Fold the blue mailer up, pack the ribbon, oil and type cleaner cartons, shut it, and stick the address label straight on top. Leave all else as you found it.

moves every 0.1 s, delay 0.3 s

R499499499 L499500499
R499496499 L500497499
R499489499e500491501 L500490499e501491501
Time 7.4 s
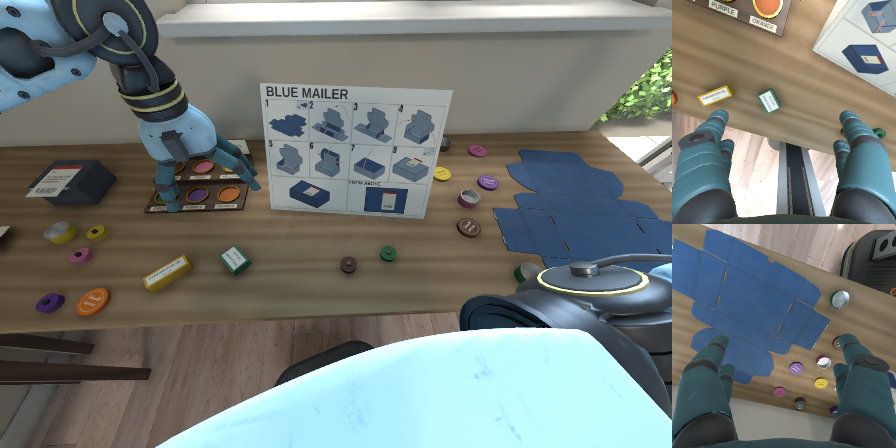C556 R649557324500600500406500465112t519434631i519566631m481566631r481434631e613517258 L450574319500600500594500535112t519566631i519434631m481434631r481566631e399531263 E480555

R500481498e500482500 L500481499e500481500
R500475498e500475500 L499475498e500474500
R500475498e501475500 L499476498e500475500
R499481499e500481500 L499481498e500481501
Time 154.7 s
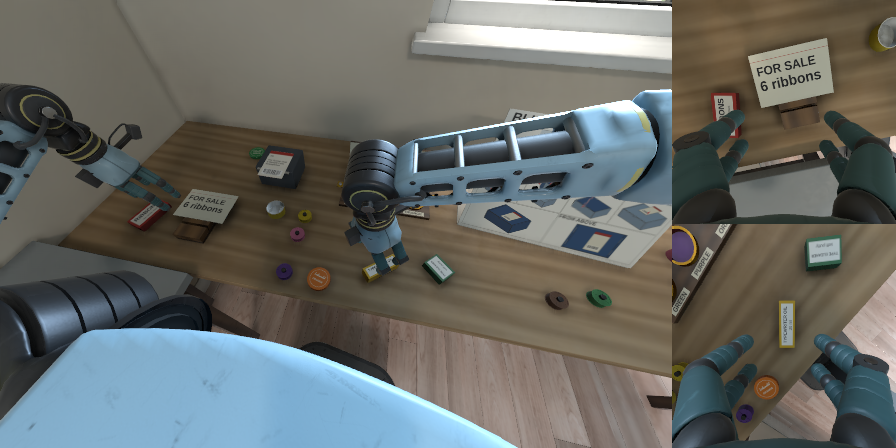C556 R524607307519598510545500411063t518461631i519539631m481539631r481461631e581526277 L391602342509598517591499459083t518550631i519451631m481450631r481549631e382571260 E520555

R506512498 L458526508
R505511499 L467530507
R504508499 L478525504501501501500
L487516502
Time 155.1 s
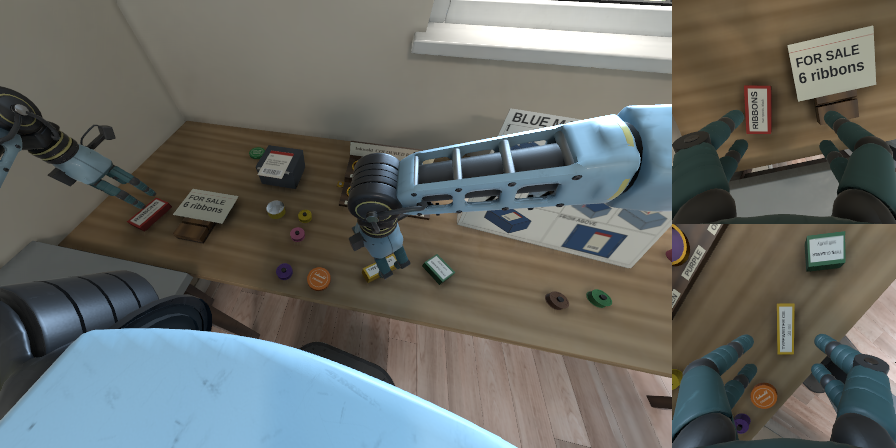C556 R526612307519598510545500411063t518461631i519540631m481539631r481461631e582528277 L371608346509598517591499459083t518550631i519450631m481450631r481550631e382569263 E520555

R501502499
L498501500
hold
hold
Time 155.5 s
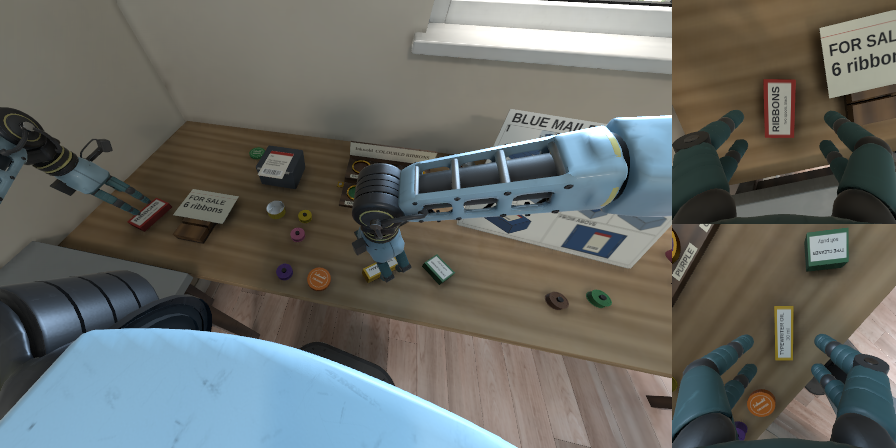C556 R527614307519598510545500411063t518461631i519540631m481539631r481461631e582529277 L365615348509598517591499458083t518550631i519450631m481450631r481550631e382569265 E520555

hold
R503510500t500505500i500495501m500495501r500505500 L501511501t500495500i500505500m500505500r500496500
R505522502 L500522504t500496501i500506501m500506501r500494501
R506530503i500495500 L500530505t500496500i500504500m500504500r500496500e501502507
R506531503t500503499i500494499m500494499r500505499 L501530506t500497500i500505500m500505500r500494500e501502508
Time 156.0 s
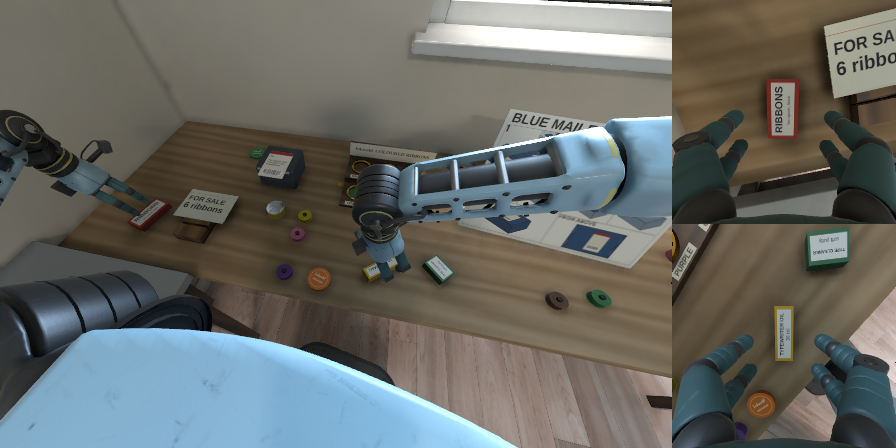C556 R527615307519598510545500411063t518461631i519540631m481539631r481461631e582529278 L365616348509598518591500458083t518550631i519450631m481450631r481550631e382568265 E520555

R506529501t500501500i500499500m500499500r500501500 L502528505t500501500i500500499m500499500r500500499e501502508
R506526501 L502525503t500501500i500499500m500499500r500501500e501501506
R505522501 L502521502i500499500m500499500r500502500e501501506
R504517501m500501500 L502516501
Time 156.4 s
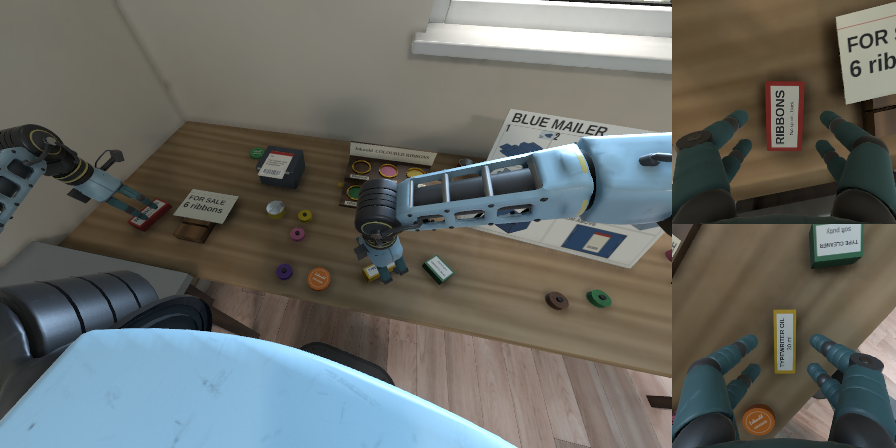C556 R528624308519598509545500411051t518466631i519533631m481533631r481466631e582535280 L365626350509598517591499458072t518545631i519456631m481456631r481544631e382569267 E520555

R502510500 L502510501t500499500
hold
hold
L500500499500500500500
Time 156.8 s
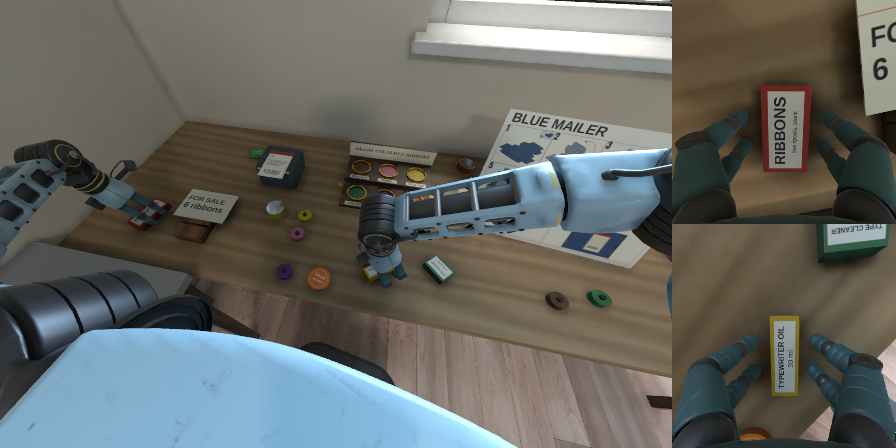C556 R530632309519598510545500411053t518466631i519534631m481534631r481465631e581538281 L366633351509598517591499458075t518546631i519455631m481455631r481545631e383569269 E520555

hold
Rt500505500i500495500m500495500r500505500 Lt500496500i500505500m500505500r500495500
hold
Rt500505500i500495500m500495500r500505500 Lt500496500i500505500m500505500
Rt500505500i500494500m500495500r500505500 Lt500496500i500505500m500505500r500494500
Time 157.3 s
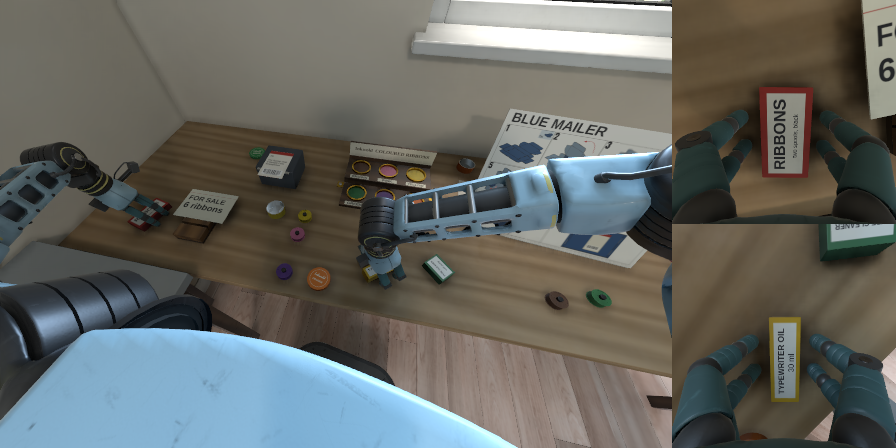C556 R530633309518598510545500411049t518468631i519533632m481533631r481467631e581538281 L366633352508598517591500458070t518543631i519457631m481456631r481545631e382569269 E520555

Rt500506500i500494500m500495500r500505500 Lt500495500i500505500m500505500
Rt500506500i500494500m500495500r500506500 Li500505500m500505500r500495500
Rt500506500i500494500m500494500r500506500 Lt500495500i500505500m500505500r500494500
Rt500506500i500494500m500494500r500506500 Lt500495500i500505500m500505500
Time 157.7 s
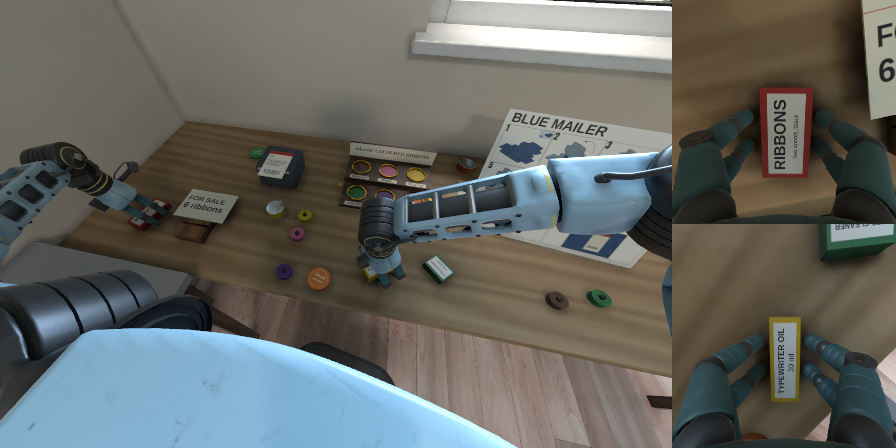C556 R530633309518598510545500411036t518475631i519526632m481527631r481473631e581538281 L366633352508598517591500458059t518538631i519462631m481459631r481541631e382569269 E520555

Rt500506500i500494500m500494500r500506500 Lt500495500i500505500m500505500r500495500
Rt500501500i500499500m500494500r500506500 Lt500495500i500505500m500500501r500495500
Rt500503499i500496499m500497499r500502499 Lt500499500i500501500m500499500r500495500
Rt500506498i500491497m500493498r500507498 Lr500495500
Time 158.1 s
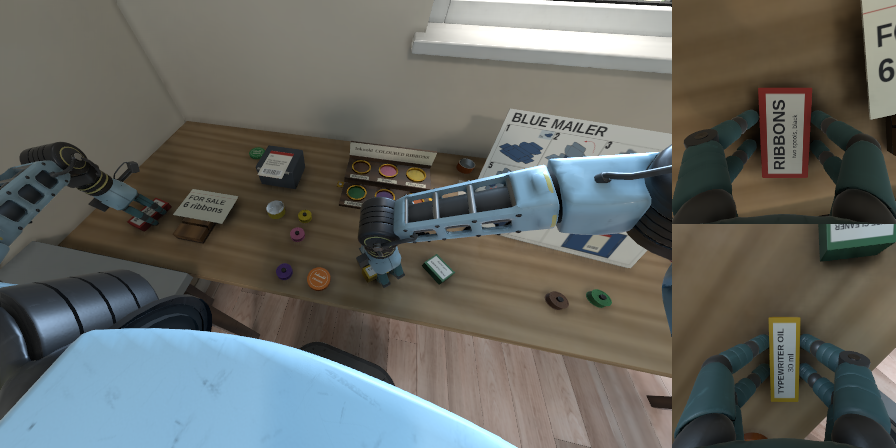C556 R530633309518598510545500411027t518479632i519523632m481522632r481478631e581538281 L366633352508598517591500458050t518533631i519467631m481461631r481537631e382569269 E520555

Rt500510497i500486495m500488496r500512496 Lr500495500
Rt500511496i500484494m500486495r500514495
Rm500486495 Lr500495500
Ri500485495
Rt500509497 Lr500495500
hold
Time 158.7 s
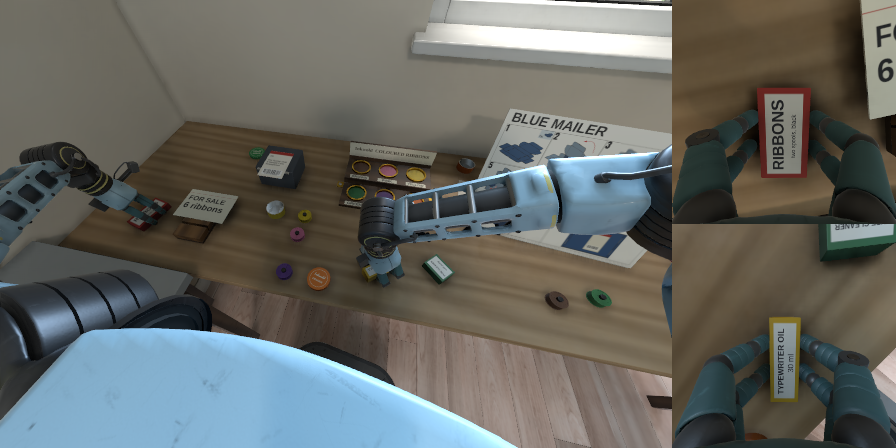C556 R530633309518598510545500411025t518481631i519521631m481521631r481480631e581538281 L366633352508598517591500458050t518533631i519467631m481461631r481534631e382569269 E520555

Lt500498499i500503500m500503500r500498500
Lt500494499i500508499m500509500r500493499
Lt500491498i500514498m500514499r500487498
Lt500491498i500515497m500514498r500486497
Li500516497m500510499r500488498
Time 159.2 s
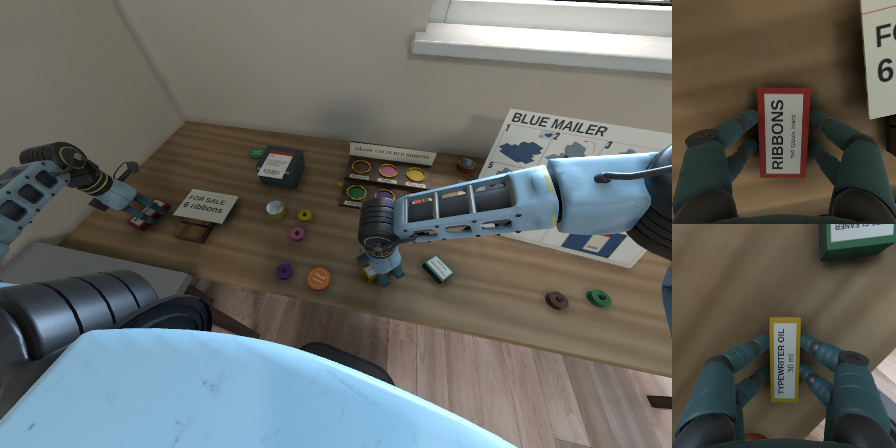C556 R530633309518598510545500411025t518481631i519521631m481521631r481480631e581538281 L365633352508598517591500458048t518531631i519467631m481464631r481532631e382569269 E520555

Lt500493499m500508499
Li500515497
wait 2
R500492499 L501484499
R500484499 L501467499
R501477499 L501452499
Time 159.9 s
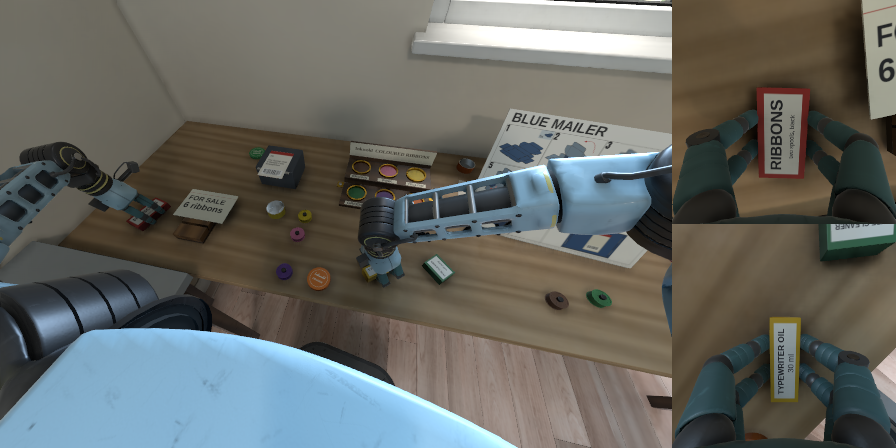C556 R530633309518598510545500411025t518481631i519521631m481521631r481480631e581538281 L366633352508598517591500458046t518530631i519467631m481466631r481530630e382569269 E520555

R501475498 L502448498e499496501
R501476498 L507447497e500499501
R500476499 L514448496
R500476499 L532455493
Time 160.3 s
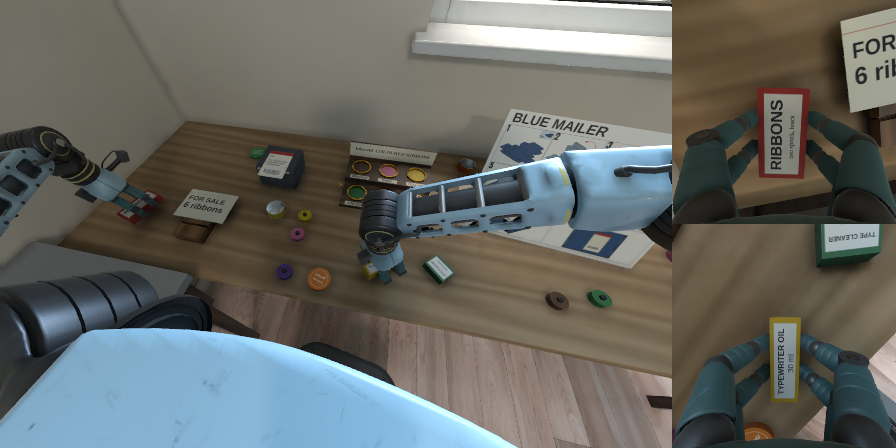C556 R530625309518598510545500411025t518481631i519521631m481521631r481480631e583535280 L366618351508598518591500458046t518530631i519467631m481466631r481530631e382567268 E520555

R501476499 L550465489500499500500
R502475499 L566478485e500507488
R503475499 L574488483e501509489
R506474498500498500500 L578495482499499499500e501507494
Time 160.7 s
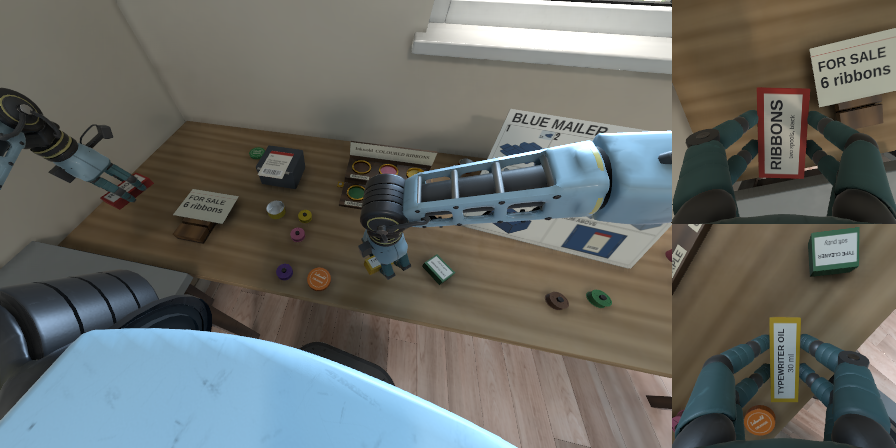C556 R530618309518598510545500411025t518481631i519521631m481521631r481480631e584531277 L375605350508598518591500458046t518530631i519467631m481466631r481530631e382568266 E520555

R510475497500497500500 L580498482e500501498
R516476496500495500500 L581498482499499499500e500499505
R521479495500493500500 L581498482e500495512
R527483494500491500500 L581498483e500491520
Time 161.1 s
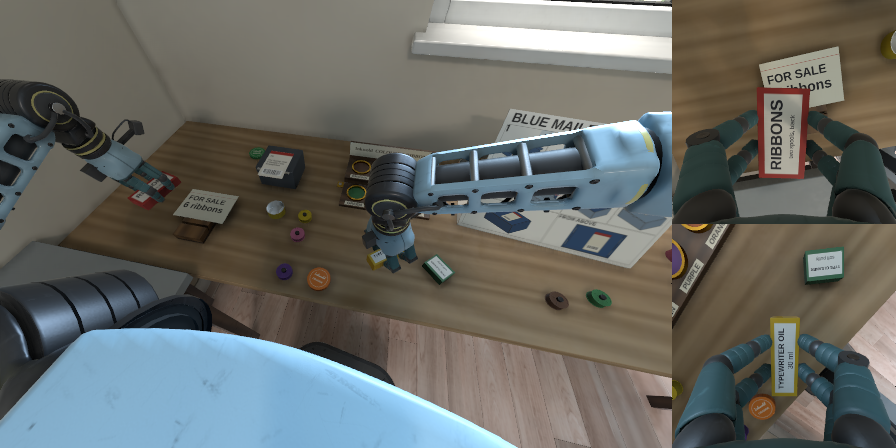C556 R532609308518598510547500412025t518481631i519521631m481521631r481480631e587527274 L400602345507598518592501460046t518530631i519467631m481466631r481530631e382570263 E520555

R531487493500490500500 L581499484e501484529
R535491493500489499500 L581498486499499498500e503476539
R537495492500488499500 L581498488e509467550
R538497492499488499500 L581498491499499499500
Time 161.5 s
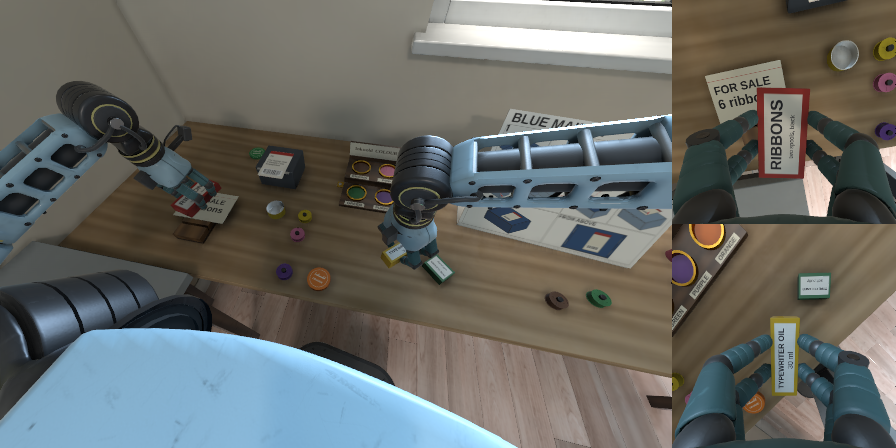C556 R540603307517598512555501417025t518481631i519521631m481521631r481480631e596524268 L427602339506598518592501461046t518530631i519467631m481466631r481530631e382567269 E520555

R538498492499488500500 L582499492
R538498492500488500500 L582498492500499499500
R538499492500488500500e527506468 L582498489e546453563
R538498491500488500500e525506466 L581498485501499498500e556455558
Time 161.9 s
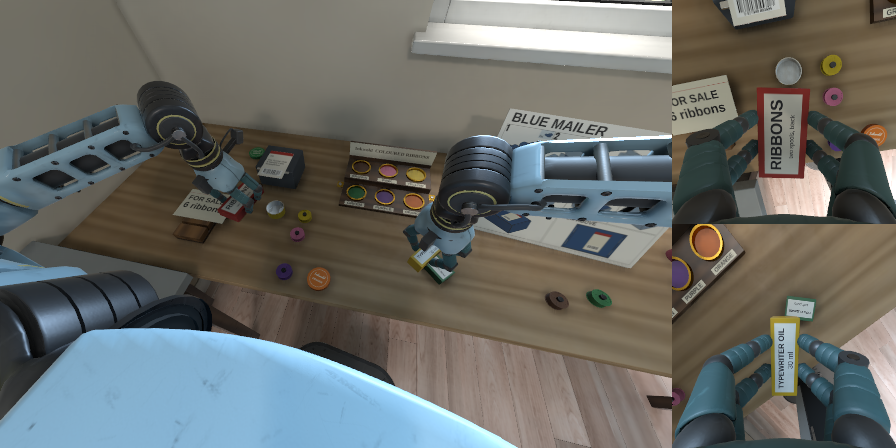C556 R554601305515598514568500427025t518481631i519521631m481521631r481480631e606525259 L458601336506598517592501462046t518530631i519467631m481466631r481530631e386554288 E520555

R537498491500488499500 L579498481e564459551
R537498491500487499500 L578498478e571465544
R538498492500488499500 L578498476500499499500
R538498492500488500500 L579499475
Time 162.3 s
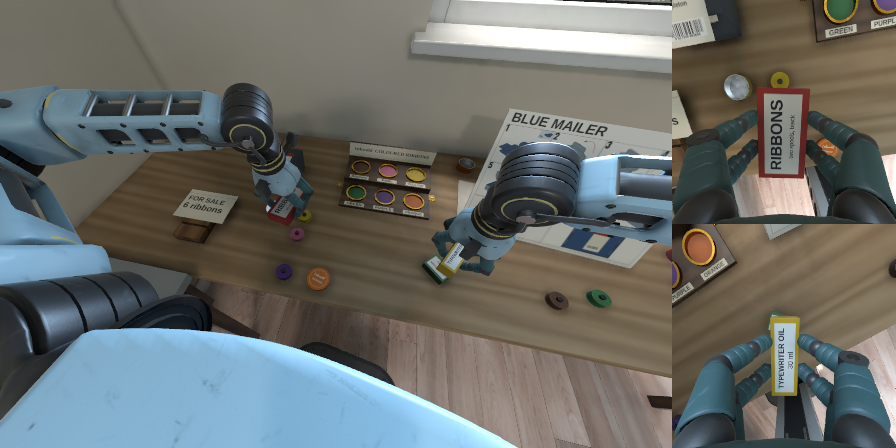C556 R565601302513598516577500436025t518481631i519521631m481521631r481480631e616528247 L482601333506598518593501463046t518530631i519467631m481466631r481530631e404538309 E520555

R538498492500488500500 L579499475
R537498492500488500500 L578499475
R536498492500488499500 L577498475500499498500e580493506
R534498493500488499500 L573498476
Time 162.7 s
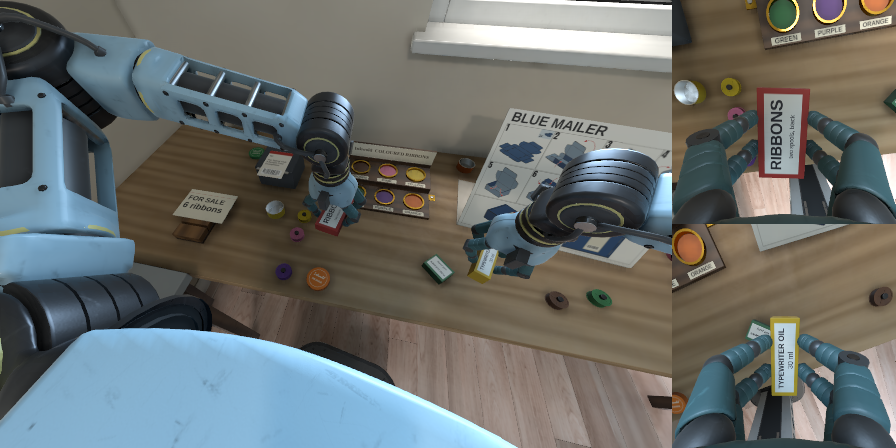C556 R578601300510598518586500448025t518481631i519521631m481521631r481480631e622533234 L509600325505598518593501464046t518530631i519467631m481466631r481529631e431530320 E520555

R531498494500489499500 L566499479
R522498495500492500500 L548499484
R513498497 L530499490
L513499495
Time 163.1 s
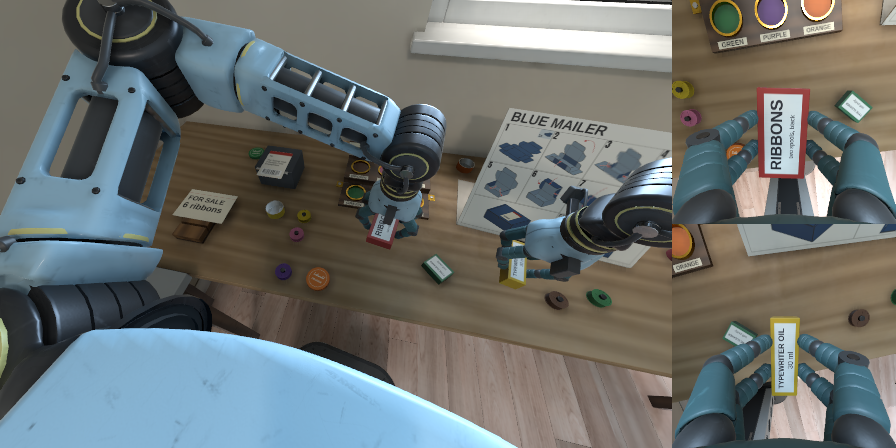C556 R591600298508598519593500463025t518481631i519521631m481521631r481480631e625539222 L536600317506598518594501465046t518530631i519467631m481466631r481529631e457528321 E520555

hold
R499499499500500499500
hold
hold
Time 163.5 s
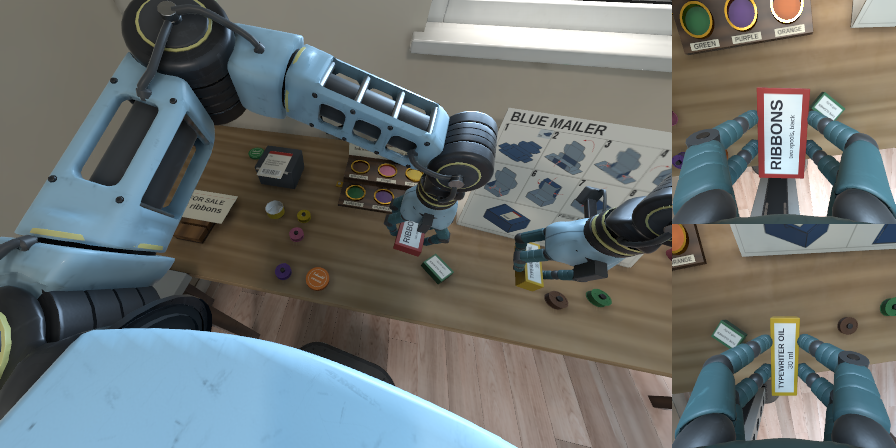C556 R594600297507598520594501465025t518481631i519521631m481521631r481480631e626541219 L542600315506598518594500465046t518530631i519467631m481466631r481529631e465529320 E520555

hold
hold
R497499500 L498500500
L497500500
R497499500
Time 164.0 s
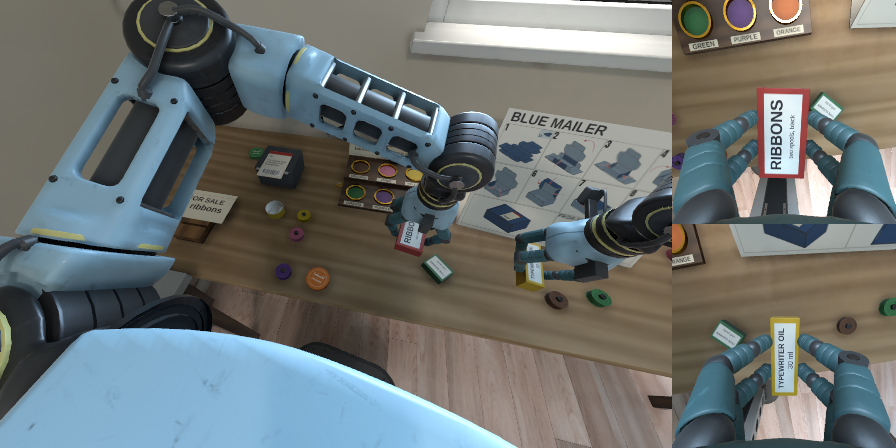C556 R594600297507598520594500465025t518481631i519521631m481521631r481480631e626541219 L542600315507598518594500465046t518530631i519467631m481466631r481529631e465529320 E520555

L498499500
hold
hold
hold
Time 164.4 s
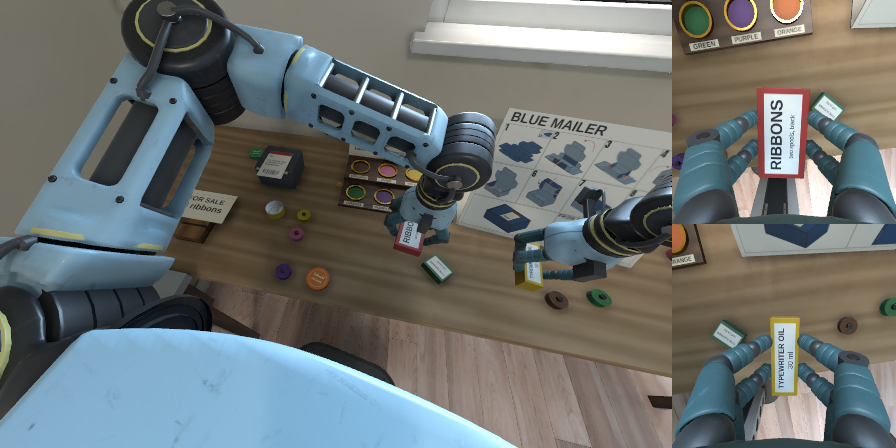C556 R594600297507598520594500465025t518481631i519521631m481521631r481480631e626541219 L542600315507598518594500465046t518530631i519467631m481466631r481529631e465529320 E520555

B500499500
B500497500
B501493500
B501489500
B502485501
B502481501
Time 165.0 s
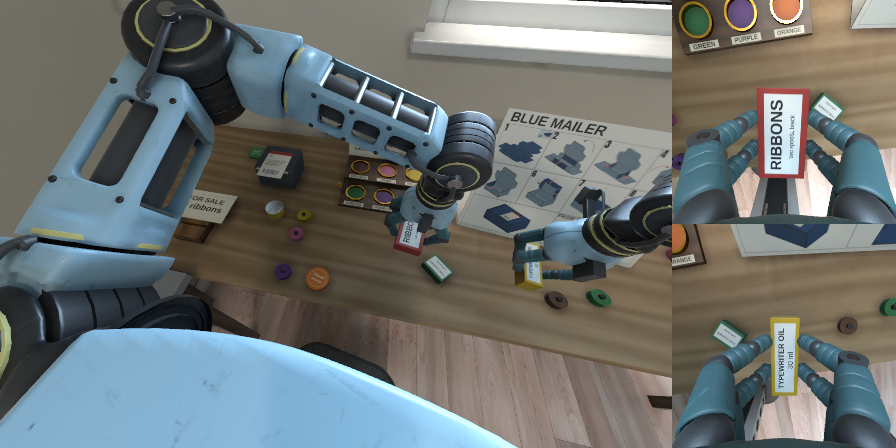C556 R594600297508598520594500465025t518481631i519521631m481521631r481480631e627541219 L542600315507598518594500465046t518530631i519467631m481466631r481529631e465529320 E520555

B503477501
B503474500
R500499499 B503470501
B503467501
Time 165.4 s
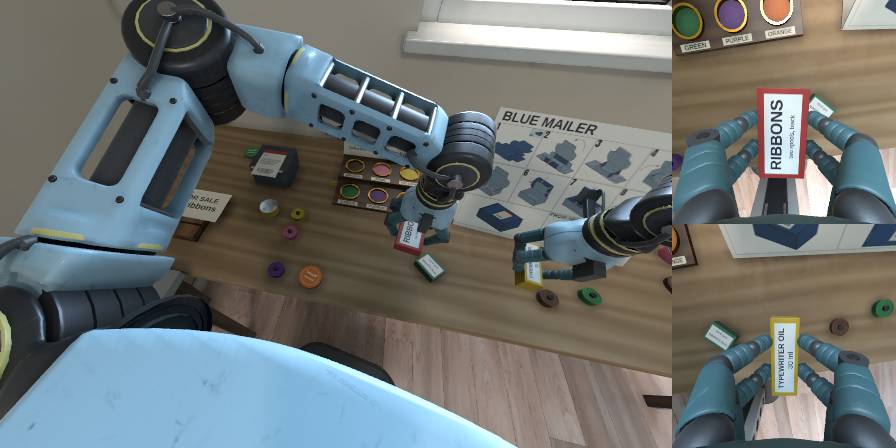C556 R594600297508598520594500465025t518481631i519521631m481521631r481480631e628541219 L542600315507598518594500465046t518530631i519467631m481466631r481529631e466529320 E520555

B504463501
B504460501
B505457501
B505454501
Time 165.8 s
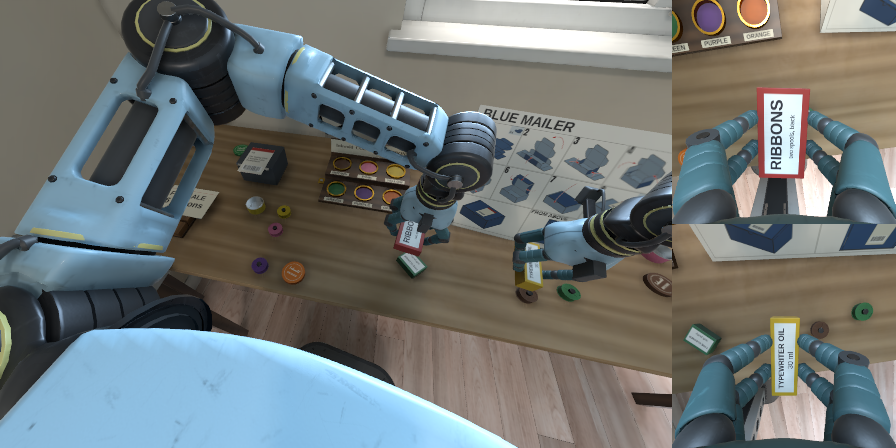C556 R594600297508598520594500465025t518481631i519521631m481521631r481480631e628541219 L542600315507598518594500465046t518530631i519467631m481466631r481529631e467529320 E520555

B505451501
B505448502
B506445502
B507442502
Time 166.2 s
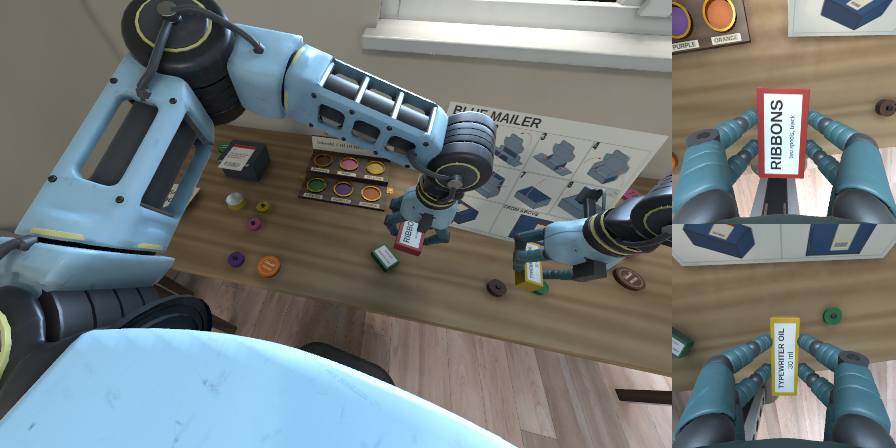C556 R594600297508598520594500465025t518481631i519521631m481521631r481480631e629541219 L542600315507598518594500465046t518530631i519467631m481466631r481529631e467529319 E520555

B507440502
B507438502
B507437502
Rm500485495 B507435502
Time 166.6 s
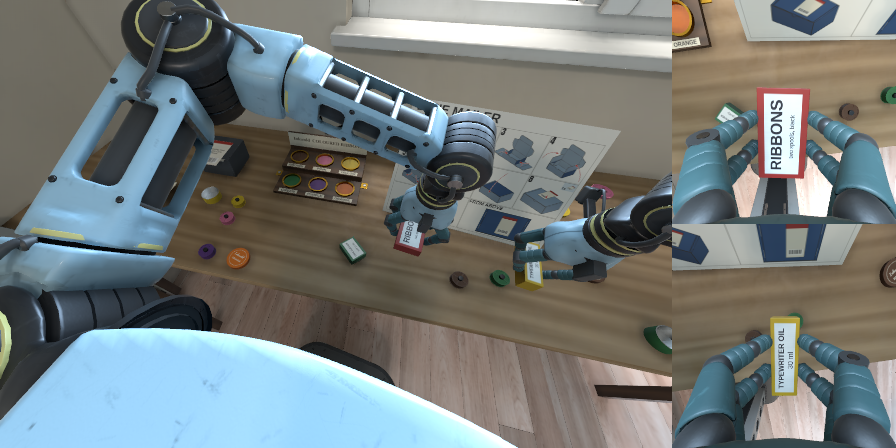C556 R594600297508598520594500465025t518481631i519521631m481521631r481480631e629541219 L542600316507598518594500465046t518530631i519467631m481466631r481529631e468529319 E520555

B507433502
B507431502
B507430501
B508429502
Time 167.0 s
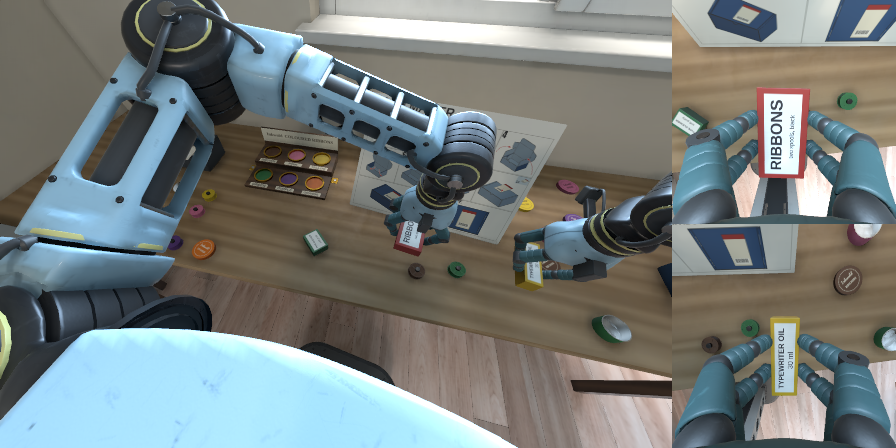C556 R594600297508598520594500465025t518481631i519521631m481521631r481480631e630541219 L542600315507598518594500465046t518530631i519467631m481466631r481529631e468529319 E520555

B508428502
B508427502
B508427502
B508427502
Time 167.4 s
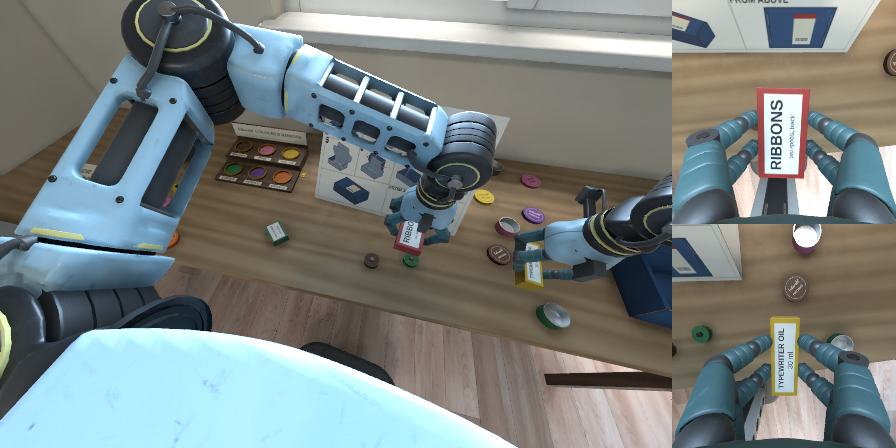C556 R594600297507598520594500465025t518481631i519521631m481521631r481480631e630541219 L542600316507598518594500465046t518530631i519467631m481466631r481529631e468529319 E520555

B508427502
B508427502
B508427502
B508428502
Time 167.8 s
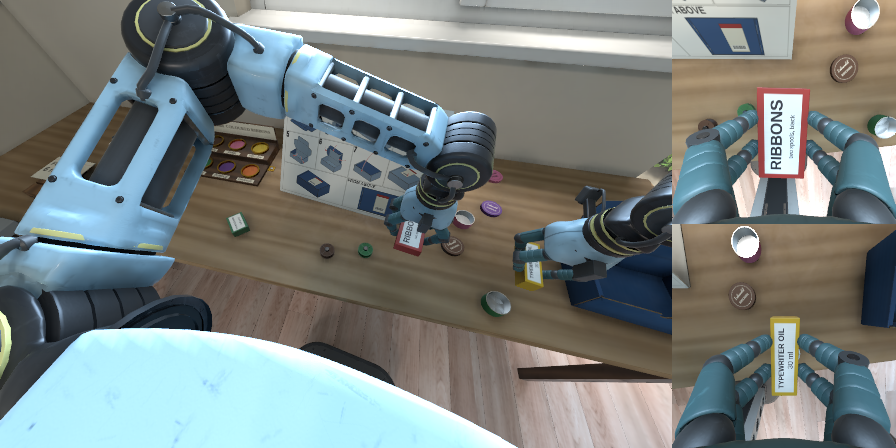C556 R594600297507598520594500465025t518481631i519521631m481521631r481480631e626541219 L542600316507598518594500465046t518530631i519467631m481466631r481529631e464529320 E520555

B507429502
B507430502
B507431502
B508432502
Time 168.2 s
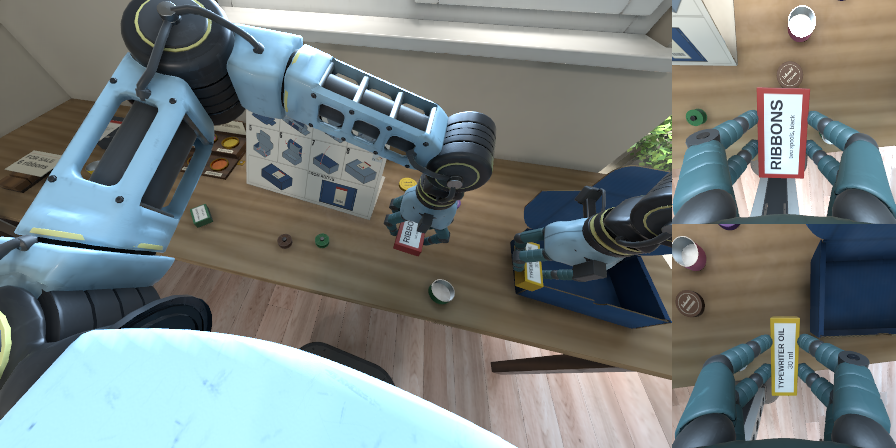C556 R594600297507598520594500465025t518481631i519521631m481521631r481480631e629541219 L542600316507598518594500465046t518530631i519467631m481466631r481529631e468529319 E520555

B508434502
B507436502
B507438502
B506440502
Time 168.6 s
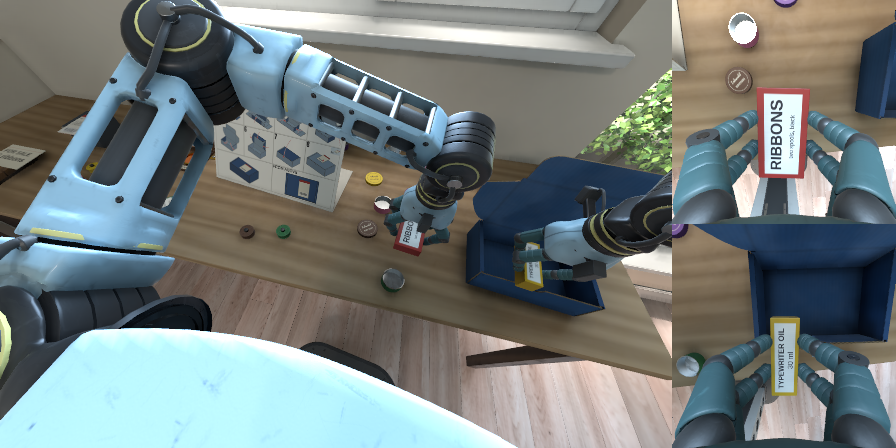C556 R594600297507598520594500465025t518481631i519521631m481521631r481480631e626541220 L542600316507598518594500465046t518530631i519467631m481466631r481529631e464529320 E520555

B506442502
B506444502
B506447501
B505450501
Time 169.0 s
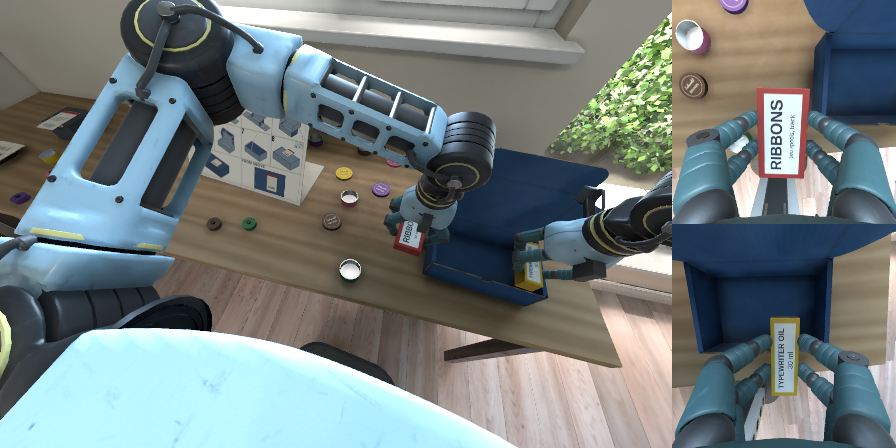C556 R593600297507598520594500465025t518481631i519521631m481521631r481480631e629541219 L541600316507598518594500465046t518530631i519467631m481466631r481529631e467529319 E520555

B505453501
B505456502
B505460501
B504463501
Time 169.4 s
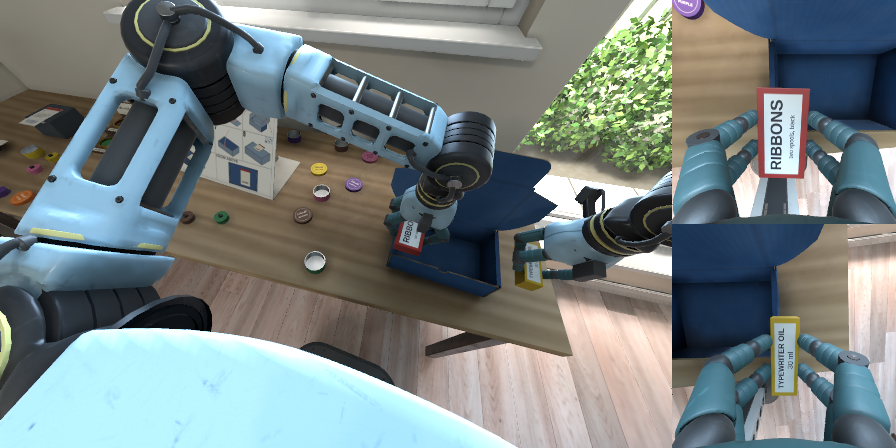C556 R593600297507598520594500465025t518481631i519521631m481521631r481480631e626541220 L541600316507598518594500465046t518530631i519467631m481466631r481529631e464529320 E520555

B504466501
B503469501
B503473501
B502477501
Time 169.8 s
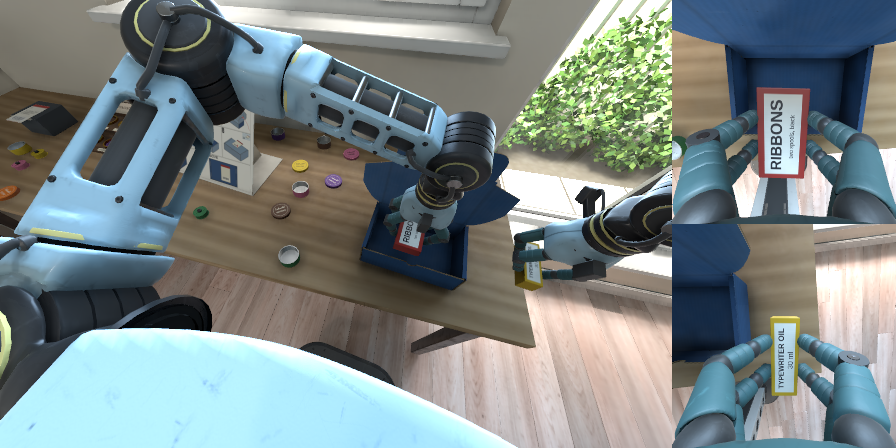C556 R593600297507598520594500465025t518481631i519521631m481521631r481480631e626541220 L541600316507598518594500465046t518530631i519467631m481466631r481529631e464529320 E520555

B502481501
B502484500
B502488500
B501492500
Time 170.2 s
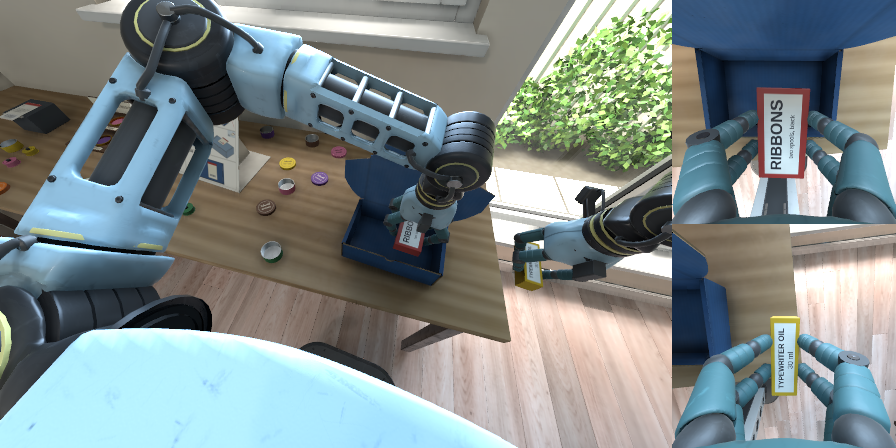C556 R593600297507598520594500465025t518481631i519521631m481521631r481480631e626541220 L541600316507598518594500465046t518530631i519467631m481466631r481529631e465529320 E520555

B500496500
hold
hold
hold
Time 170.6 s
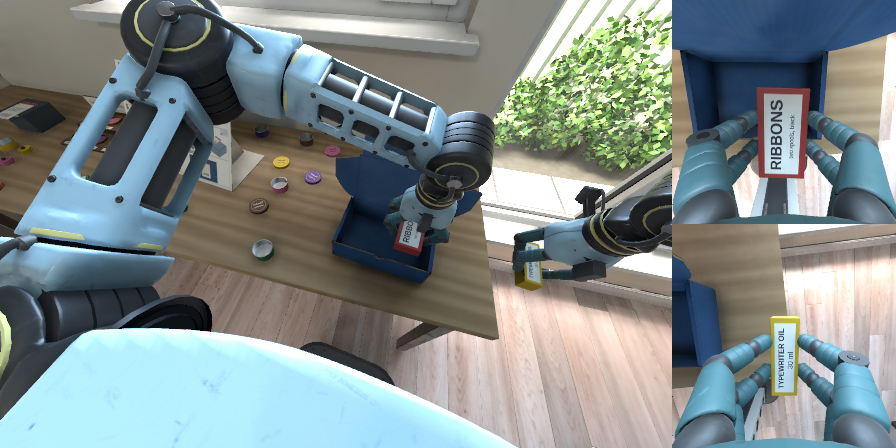C556 R593600297507598520594500465025t518481631i519521631m481521631r481480631e626541220 L541600316507598518594500465046t518530631i519467631m481466631r481529631e464529320 E520555

Rt500508498m500485494
hold
hold
hold
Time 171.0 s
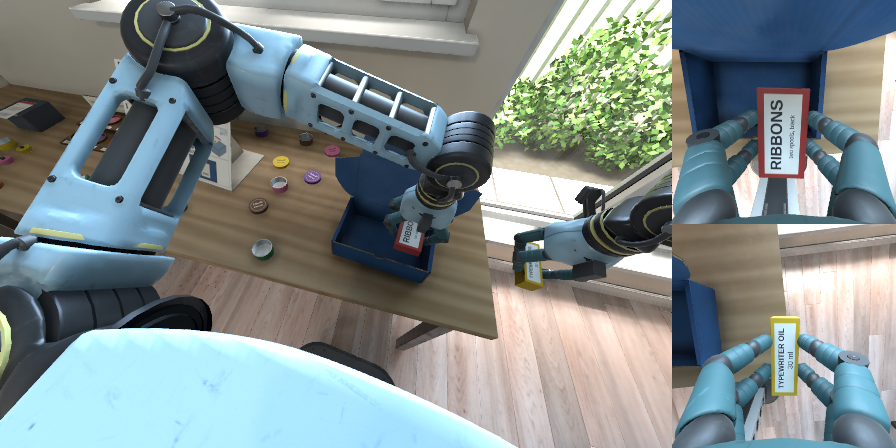C556 R594600297508598520594500465025t518481631i519521631m481521631r481480631e626541219 L542600316507598518594500465046t518530631i519467631m481466631r481529631e465529320 E520555

L499518511
L499536520
L499550521
L499551513
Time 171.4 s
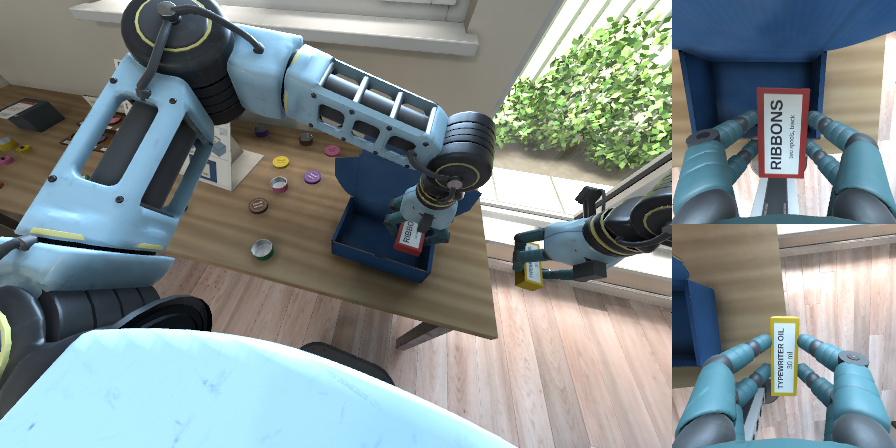C556 R594600297507598520594500465025t518480631i519521631m481520631r481480631e626541220 L542600316507598518594500465046t518530631i519467631m481466631r481529631e465529320 E520555

L499547505
L498542500
L498536499
L499531499
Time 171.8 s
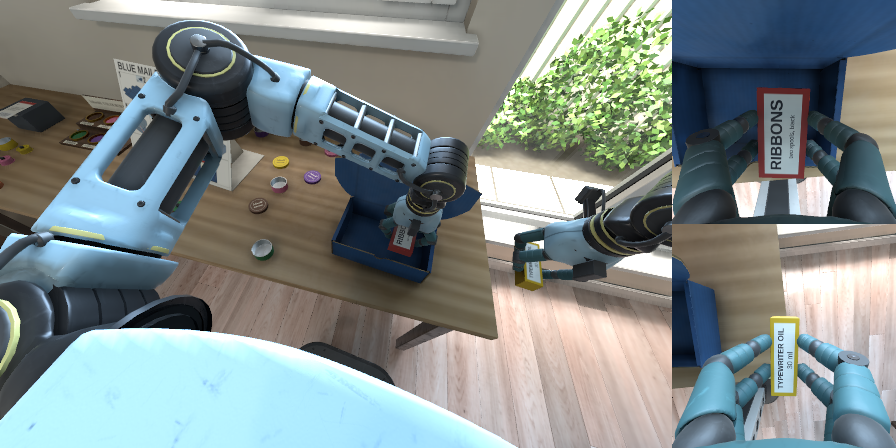C556 R594600297507598520594500465025t518480631i519521631m481520631r481480631e626541219 L542616322506598518594500465046t518530631i519467631m481466631r481529631e467538322 E520555

L499524499
L499518499
L498510499
hold
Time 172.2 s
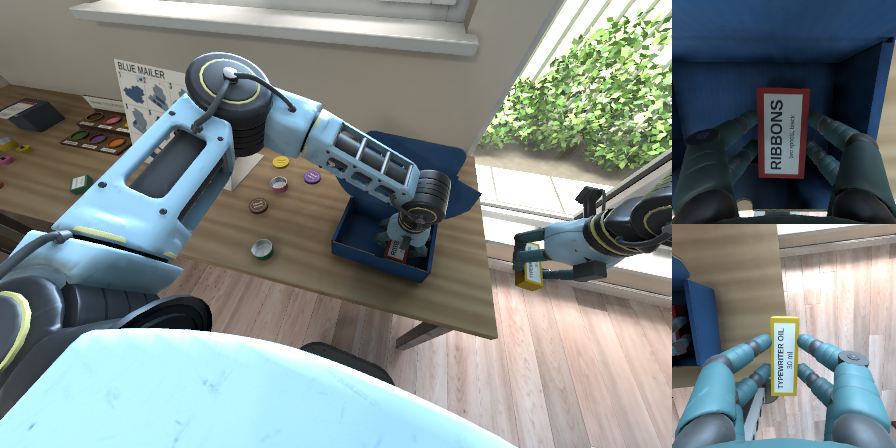C556 R594600297507598520594500465025t518480631i519521631m481520631r481480631e626541219 L542629322507598518594500465046t518530631i519467631m481466631r481529631e469544323 E520555

hold
Lt500495499i500512497m500507499r500492498
Lt500498500i500504500m500502500r500497500
Lt500501500i500499500m500499500r500501500
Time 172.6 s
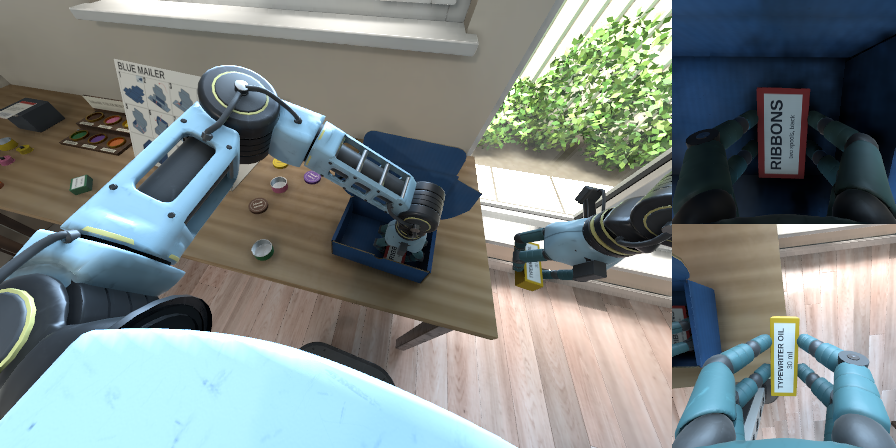C556 R594600297507598520594500465025t518480631i519521631m481520631r481480631e626541219 L542633322507598518594500465047t518530631i519467631m481466631r481530630e469546323 E520555

Lt500503500i500497500m500496500r500503500
Lt500505500i500496500m500495500r500505500
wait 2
Li500499500r500503500
hold
